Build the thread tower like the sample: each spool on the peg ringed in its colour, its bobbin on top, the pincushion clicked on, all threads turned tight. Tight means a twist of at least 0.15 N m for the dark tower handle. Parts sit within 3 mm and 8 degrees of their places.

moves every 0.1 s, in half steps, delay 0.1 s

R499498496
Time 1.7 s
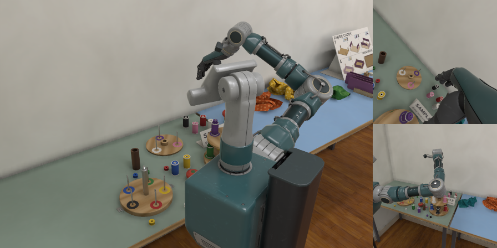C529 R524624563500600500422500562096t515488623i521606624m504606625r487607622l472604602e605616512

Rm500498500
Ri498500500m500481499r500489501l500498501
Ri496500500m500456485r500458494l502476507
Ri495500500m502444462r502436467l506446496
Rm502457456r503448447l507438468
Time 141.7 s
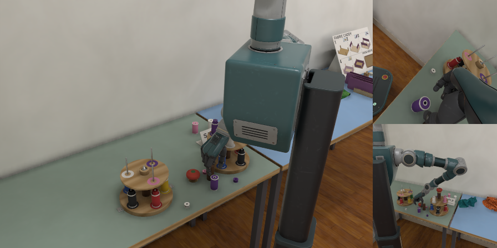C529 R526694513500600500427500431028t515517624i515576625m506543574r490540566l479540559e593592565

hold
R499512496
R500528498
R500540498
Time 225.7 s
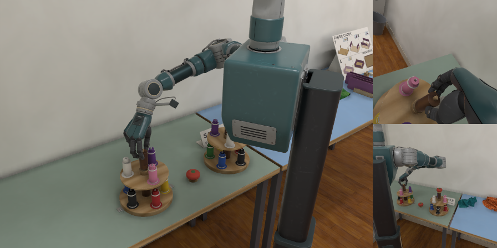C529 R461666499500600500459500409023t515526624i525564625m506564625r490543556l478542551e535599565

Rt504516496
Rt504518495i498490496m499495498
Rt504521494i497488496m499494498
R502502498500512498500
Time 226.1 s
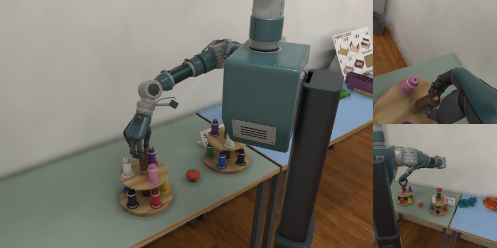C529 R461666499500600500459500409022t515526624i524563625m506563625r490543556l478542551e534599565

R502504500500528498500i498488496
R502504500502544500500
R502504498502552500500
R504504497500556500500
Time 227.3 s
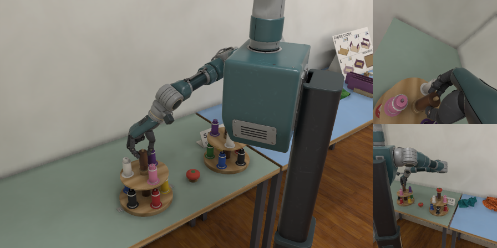C529 R461666500500600499402500480022t514526624i524563625m505563625r490543556l478542551e542607564

hold
hold
R504496497t503512497i498492498m500497499
R504498497t500502500i500499500m500499500
Rt500499500i500501500m500501500
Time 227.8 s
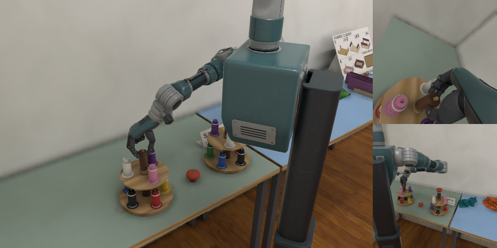C529 R461666500500600499402500481022t514526624i524563625m505563625r490543556l478542551e542607564

Rt500498500i500501500m500501500
R504498497t500498500i500501500m500502500
R502496498t500497500i500502500m500502500
R502494498t500494499i500508499m500509499r500498502l500499502
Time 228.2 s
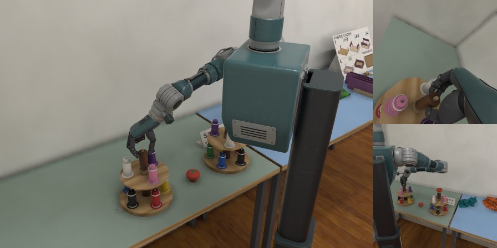C529 R461666500500600499402500481027t514524625i525566626m505566626r490543556l478542551e542607564

R502494498t501494500i499511499m501511499r500499503l500499503
R502496498i499508500m501508500r500498507l501498506
R500498498r500500505l501499503
Rr500499503l501498504
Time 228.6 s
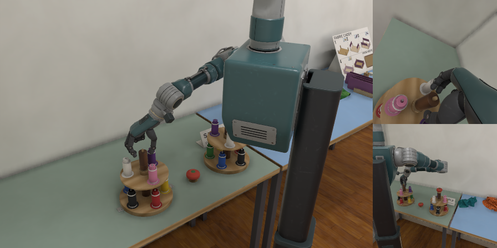C529 R461665500500600499402500481044t515518624i524576625m506576625r490541561l478540555e542606564

Rr500500502l501499503
R504500499r500500502
R517500518r500500502
R531500534r500500502l500500501
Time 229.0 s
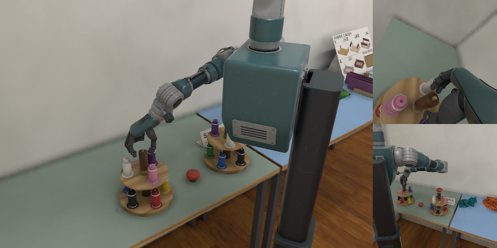C529 R462665500500600500402500481044t515517625i524576625m506576625r490541564l479539559e542606564

R538498537
R538500527i500496500r500499501
R542500508i500490500
R543500488i500488499
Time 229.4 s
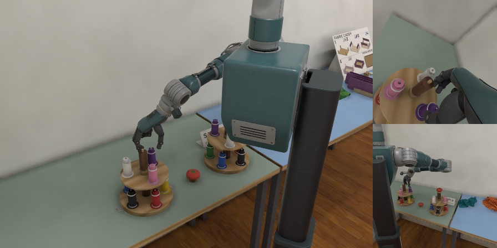C529 R468665508500600500402500482047t515517625i523583626m506576625r490541566l478539559e551603568

R536500468i501490499
R522500456t500501500i501495499
R509502454i500501500
R501502455i500504500e475514492
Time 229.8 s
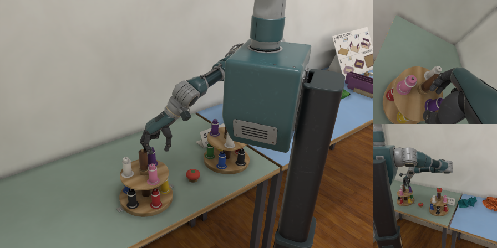C529 R474665503500600500402500482040t515517625i524571625m505573625r490540566l479539559e555604568

R488502457m502506501
R472504464m502509502
R461506484m502512502
R458506504m501513503
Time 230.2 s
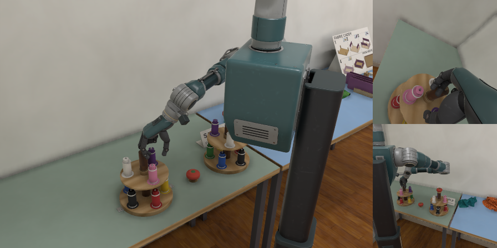C529 R472664495499600499402499481039t515518625i524575625m507568623r490540566l479539559e548607565

R464504528m500513503
R476502542m499509502
R491502548
R502498542m498497500
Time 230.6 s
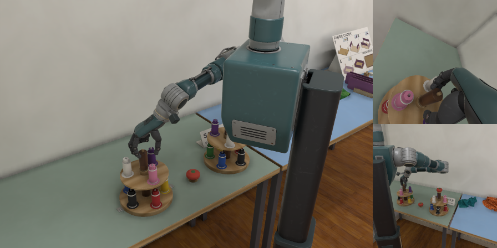C529 R465665500500600499402500480048t515518625i525578625m508584627r490540566l479539559e545606565

R514500538i498495500m499494499
R528500528i498490500m499494499
R542500510i498487500m500495499
R545500491i499485500
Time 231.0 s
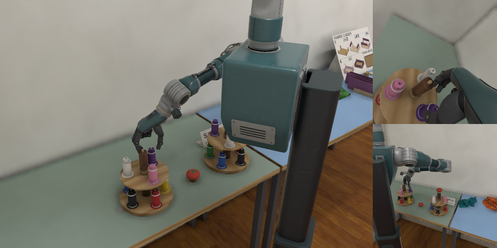C529 R468665508500600500402500481047t515518625i523583626m506578626r490540566l479539559e551603567

R534500471i500489499
R518500461i501498500
R508500456i501504500e481512495
R501502455
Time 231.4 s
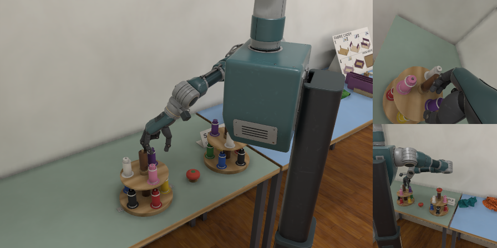C529 R474665503500600500402500482039t515518625i523570625m505573625r490540566l479539559e555604567

R489504455i500504500
R474504461i500502500m502509502
R463506483m502510502
R458506506m501512503
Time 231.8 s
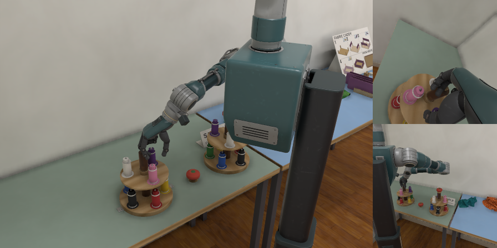C529 R472665495499600499402499481039t515518625i523575625m507569624r490540566l479539559e548608565

R466504527m500511502
R476502542
R491500548
R502498542m498497500
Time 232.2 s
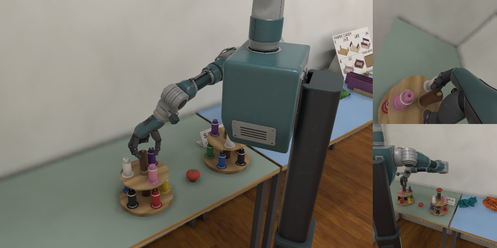C529 R465666500500600499402500480047t515518625i524578626m508583626r490540566l479539559e545607565

R516500538m499495500
R529500530i498490499m499494499
R542500512i499487499
R545500491i500485499
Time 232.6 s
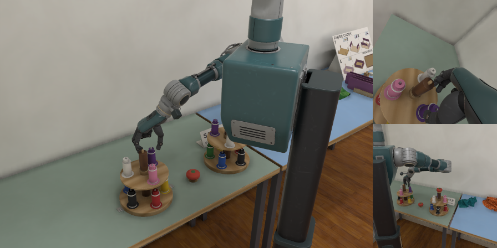C529 R468665508500600500402500481047t515518625i523583626m506577626r490540566l479539559e551603567

R536500470i501489499
R518500461e493508497
R508500456i500503501e481510495
R501502455i500506501
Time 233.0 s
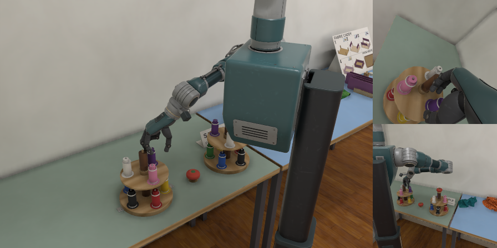C529 R474665503500600500402500482039t515518625i523570624m505574625r490540566l479539559e555604567

R490504457
R475506467m502507502
R461506485m502510503
R458506506m501512503
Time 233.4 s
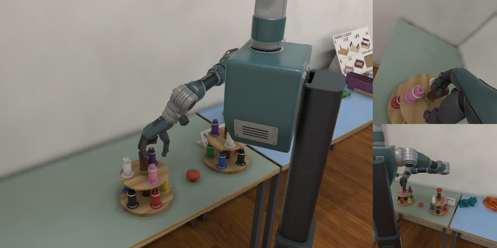C529 R472665495499600499402499481039t515518625i523576625m506568623r490540566l479539559e548608565

R466504527m500512503
R476502544m500508502
R491502550m499501500
R502498542m498497500
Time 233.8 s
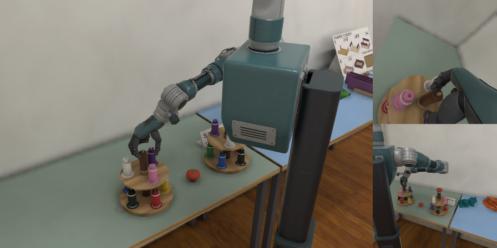C529 R465666500500600499402500480047t515518625i524578626m508583627r490540566l479539559e545607565

R516498538m498495499
R528500528i498490499m499495499
R540502512i499487499m500496499
R545500491i500485499m500497499
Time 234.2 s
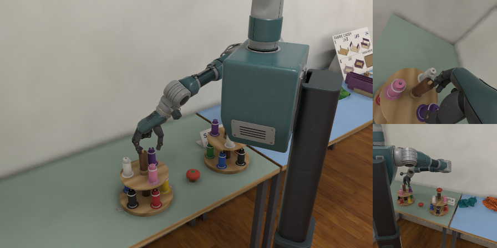C529 R468666507500600500402500481048t515518625i523584626m506578626r490540566l479539559e551604567

R538498470i501488499
R522500460i501496500m500499500
R507500454i501503500e481512495
R501502451i500506501
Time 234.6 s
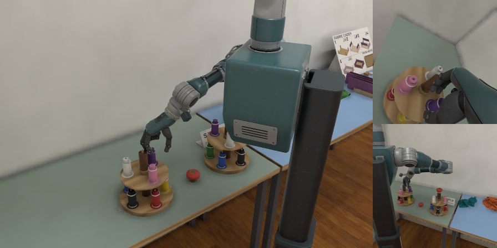C529 R474665502500600500402500482039t515518625i523570625m505574625r490540566l479539559e555604567

R489504453m502504501
R477506465m502507502
R465506485i500501500m501508502
R460504506m500509502
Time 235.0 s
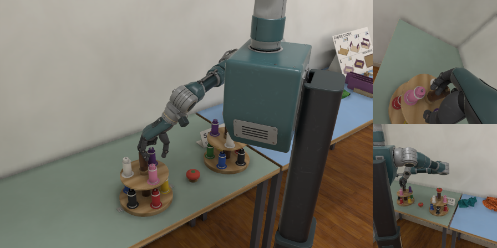C529 R471666494500600500402500481041t515518625i523576626m507574625r490540566l479539559e547609565

R470500527
R480498543m499503500
R491500550m498498499
R501498544m498494499
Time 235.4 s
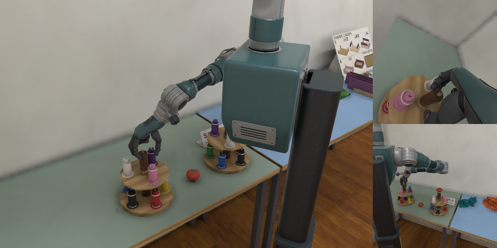C529 R465666499500600499402500480047t515518625i524578626m507583626r490540566l479539559e545607565

R516500540i499495500m499494499
R531500530i498490500
R542500512i499487499
R545500491i500485499
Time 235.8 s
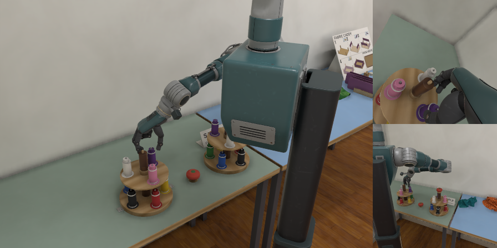C529 R468666508500600500402500481046t515518625i523582626m506576625r490540566l479539559e552604567

R536500470i501491498
R520500459i500499500e493508497
R509500450i500503500e479516493
R504500445i500505501m501501500e470522488
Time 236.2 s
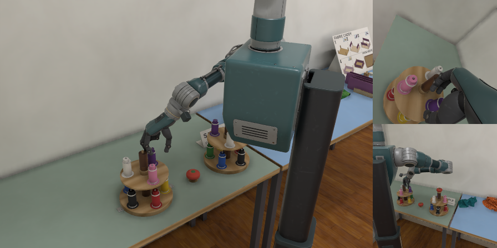C529 R474665502500600500402500482040t515518625i523571625m505574625r490540566l479539559e555604567

R492506449e463524485
R476506461m502506502
R465504485m502506502
R460502506
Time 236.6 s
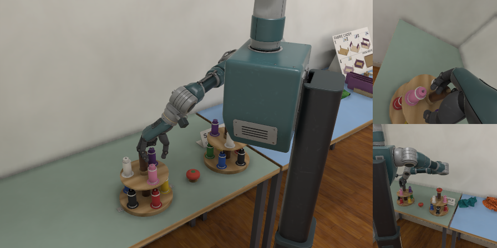C529 R471666493500600500402500481042t515518625i523575625m506576625r490540566l479539559e547609564

R455506527m499500500
R453512537m499499500
R468510529m498497499
hold
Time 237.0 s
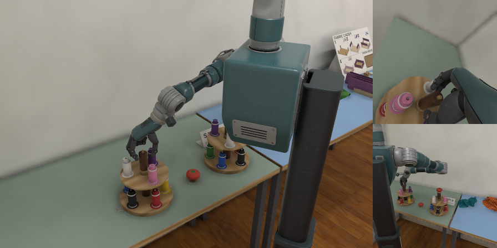C529 R462668499501600500402501481043t515518625i523575625m506577626r490540566l479539559e543609564

Rm500499500
hold
hold
hold
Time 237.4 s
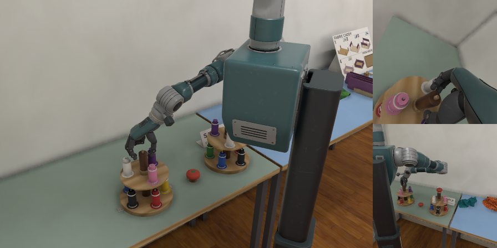C529 R461668500500600500402500481042t515518625i523575625m506575626r490540566l479539559e543608564

R500500498t500505500i500495500m500494500
R497500496
Rt500505500i500495500m500494500
Rt500505500i500495500m500494500
Rt500505500i500495500m500494500
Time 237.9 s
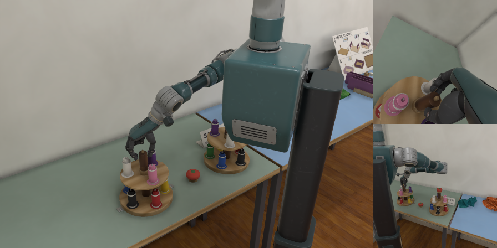C529 R461668500500600500402500481032t515523625i523570625m506569626r490540566l479539559e542609564

Rt500505500i500495500m500494500
Rt500499500i500495500m500494500
Ri500495500m500499500
Rt501512497i500495498m500495497r500500499l500500499
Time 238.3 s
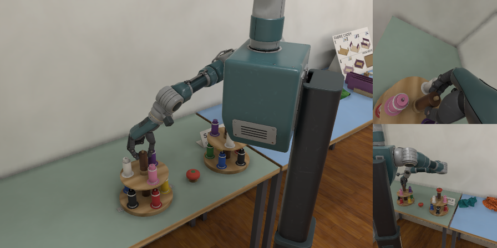C529 R461668500500600500402500481026t515524625i524565626m506564626r490540566l479539559e542608564

Rt502525493i499492497m500491495r500500497l501500497
Rt502529491i498491496m499489495
R502498498500502500500t502522494i499492498m499491497r500500497
R499498496500510500500i499491497m499491496r500500497l501501497
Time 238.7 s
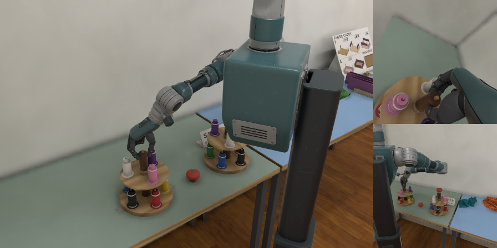C529 R461668500500600499402500481022t515527624i524565625m506563625r490540563l479539557e542608564

R500498498500518500500t502521493i499490497m500490496
R500498498500526502500t503523493i498490497r500500497
R500498498500528502500t503526491i498489496m500488495r500501497l500500498
R499498496502530500500t504529490i497487496m500487495l500500498e489514492
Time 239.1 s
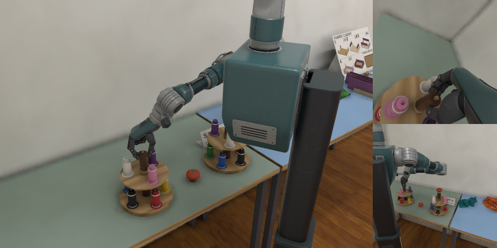C529 R461668500500600499400500495022t514527624i524564625m506563625r490540560l479540554e542611563

R500498498502528500500t505529489m500487494r500501497l500500498
R500498498500522500500l500501498
R500498498500514500500t507529489i498488496r500501498
R500498498500510500500
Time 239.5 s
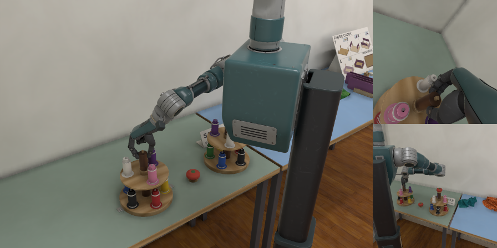C529 R461668500500600499401500512021t512527624i524564625m507563625r490541557l479540552e540614560

R500498498502510500500
R500498498502510500500t508529490r499502499l500501500
R500498498500510500500
R500498498500510500500
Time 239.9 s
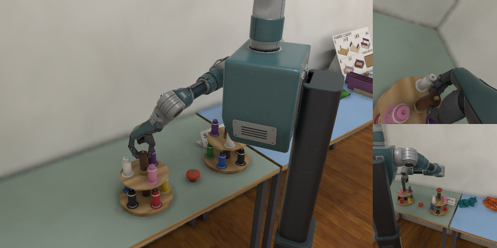C529 R461668500500600500402500519022t513527624i524564625m507563625r490543556l478541551e539615559

R500498498500510500500
R502500498500500500500t509529489m498486494
hold
hold
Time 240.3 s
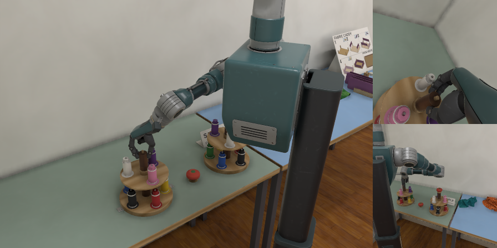C529 R461668500500600499402500521021t513527624i524564625m506563625r489543556l478542551e539616559

hold
hold
R497498496502512500500i497486495m500488494
R495498497502524500500
R495498497502532500500
